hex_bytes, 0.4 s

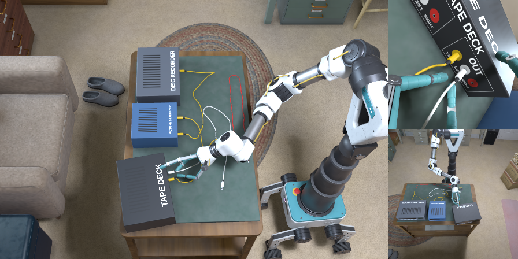R -37 1734 799, -75 65 -15, -48 -38 79, 64, tips 0 -17 196, 77 44 201, -10 2 199. Base. Camera 1785, 2 86 50, 100 -2 0

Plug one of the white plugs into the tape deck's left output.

87683E7B284E76E7FDA508007E78077F47FA8057EA80F7FF800800800
